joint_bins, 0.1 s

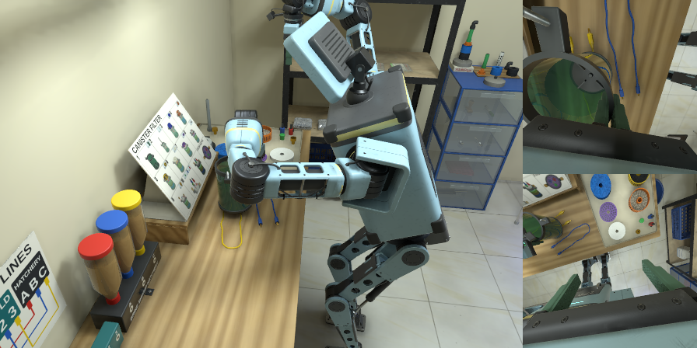R joints 12 141 54 97 -35 105 -133, 357 -245 484, 0 0 -100, 0 -100 0, 110. L joints 122 29 -89 109 98 -92 -15, 443 90 170, -2 0 -100, -100 9 2, 6. Torso joints 416. Base. Camera 155 1204 977, 17 -80 -57, -98 -21 0

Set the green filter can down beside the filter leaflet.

127 128 128 129 128 127 128 255 127 114 126 114 126 130 126 0 129 128 128 128
